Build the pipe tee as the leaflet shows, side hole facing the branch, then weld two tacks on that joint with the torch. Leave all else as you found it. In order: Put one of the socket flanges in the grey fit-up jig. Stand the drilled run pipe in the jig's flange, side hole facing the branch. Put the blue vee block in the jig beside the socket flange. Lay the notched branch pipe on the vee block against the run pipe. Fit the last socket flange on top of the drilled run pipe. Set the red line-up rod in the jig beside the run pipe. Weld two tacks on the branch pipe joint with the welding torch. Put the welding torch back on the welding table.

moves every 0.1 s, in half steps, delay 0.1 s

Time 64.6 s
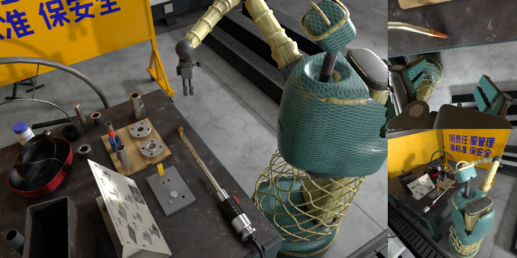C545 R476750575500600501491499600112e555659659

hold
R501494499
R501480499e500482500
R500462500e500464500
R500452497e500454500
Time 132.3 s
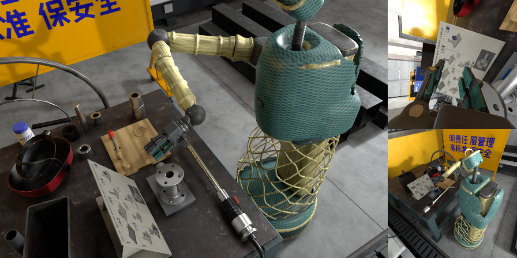C545 R440740458423543452537590521044e444691595

R431494543520500466500e509474561
R435494547520500466500e510480556
R436494549519500467500e510480547
R436496549519500467500e508486536
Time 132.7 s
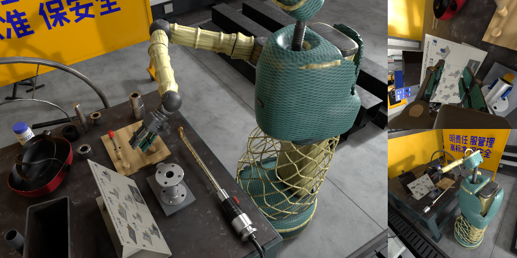C545 R425739468437567461558574533044e446685608

R436496549519502467500e506492527
R436496549519502467500
R438494548519500467500
R438496548520500466500
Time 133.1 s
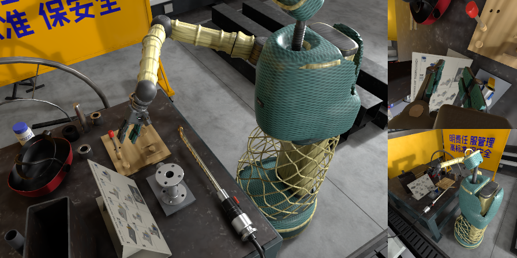C545 R411738479456585472574552542044e447683615

R436498549522500467500
R438504553520502469500
R439510558520502469500e494516484
R441516560519500470500
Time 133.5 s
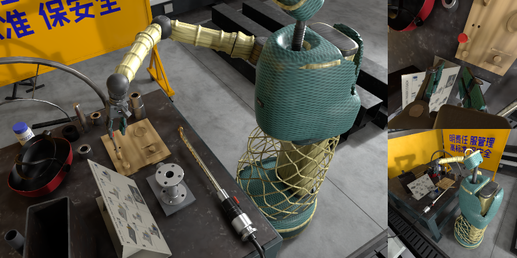C545 R397738490479597486584525547044e447682613

R447522558517500474500
R459522547514502480500
R473516532509502486500
R486508518507500493500
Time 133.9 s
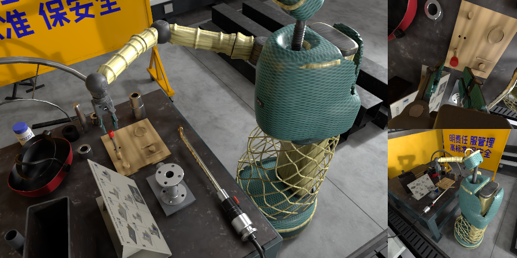C545 R386743502498600497587503549044e446687610

R495502507
hold
hold
hold
hold
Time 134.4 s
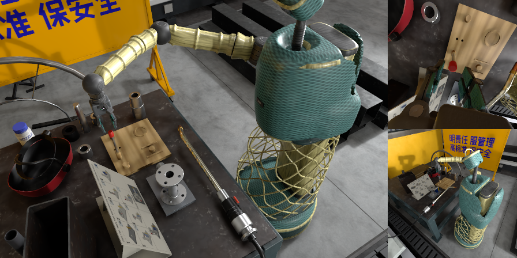C545 R385743503500600499587500549044e445687608

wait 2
R501516499
R501534499
R500544500
R500542500
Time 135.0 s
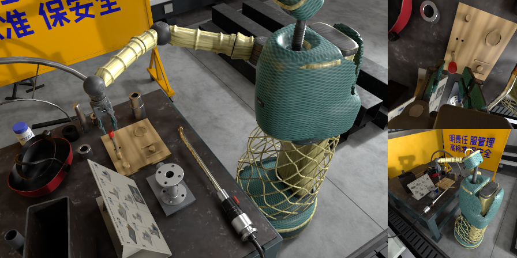C545 R385747503500600499587500549044e445689608

R501536501
R500526500
R501514499
hold
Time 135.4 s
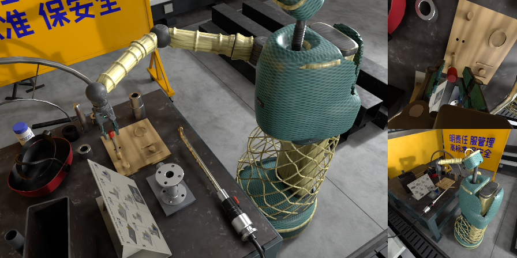C545 R385755503500600499587500549044e444692609

hold
R500498500501500499460
R500500500501500499460
R501500499500500500460
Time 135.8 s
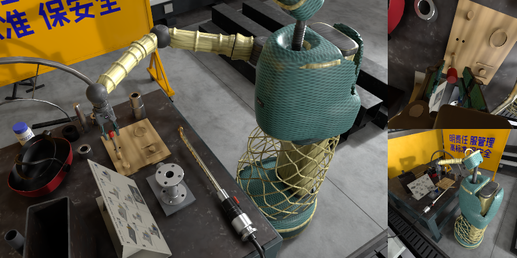C545 R385755503500600500587500549044e444692608

R501500499501500501472
hold
R501498499500500500500
R500496500
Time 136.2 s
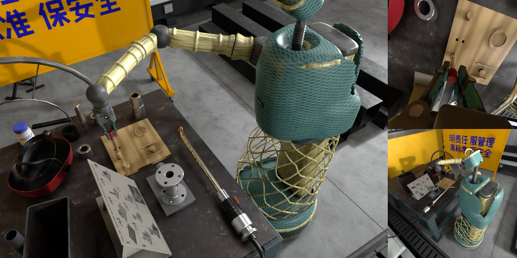C545 R385756503500600501587500549022e444692608

R500478500
R500454500
R501426499
R504406496e507466496
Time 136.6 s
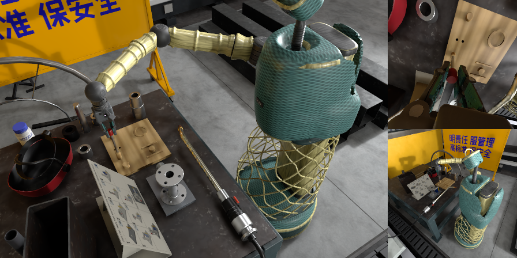C545 R385751503500600500587500549022e445690608

R515400489
R528404480
R550420466
R569438451
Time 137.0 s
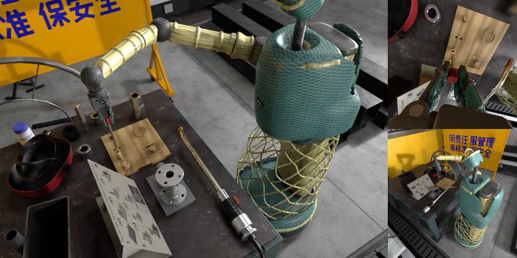C545 R388731501500600500587500549022e446681606

R580458445
R583472442
R586478440
R586478440
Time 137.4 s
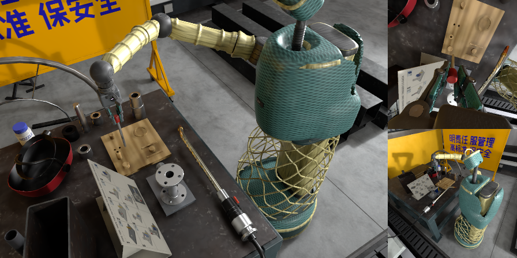C545 R404721490499600500587500549022e448674602

R587478441
R587476441e505484463
R586476440
R586478440
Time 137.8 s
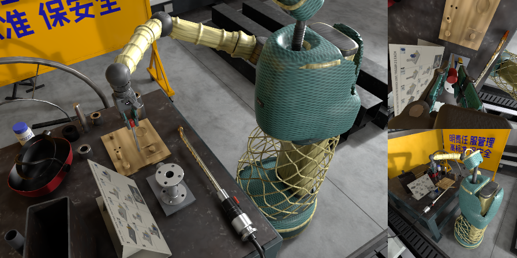C545 R423716477499600500587500549022e449669594

R586478440
R585478442
R584478441
R586480440
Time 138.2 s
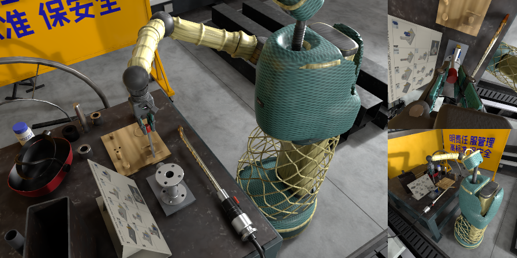C545 R442711464499600500587500549022e452664584

R584488435
R582494435e513494437
R571506442e512500441
R554520452
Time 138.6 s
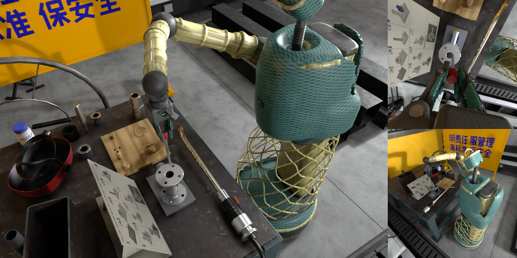C545 R460708450499600500587500549022e455660571

R531526472
R510526491
R501516501
R500506503
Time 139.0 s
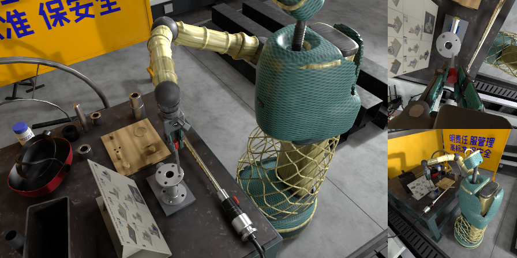C545 R468714444499600500587500549022e456662564

hold
hold
R495508497500500497500
R493516495499500496500
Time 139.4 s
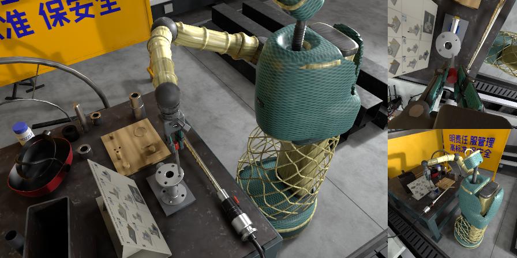C545 R468715444500600500587500549022e456662564

R495522497
R499520499
R503518500
R503522500
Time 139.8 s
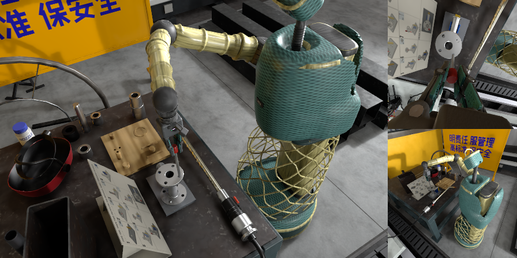C545 R467719443502600500587499549022e455665564

R500538500
R500556500
R500576500
R501590499
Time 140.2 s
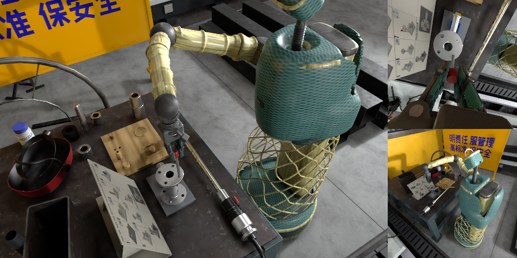C545 R467727443502600500587499549022e454669564

R501588499
R503574500
R501554501
R501534501
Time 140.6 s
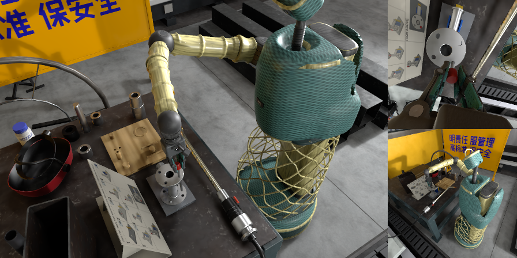C545 R467746443502600500587499549022e451677563

R500516500
hold
hold
hold
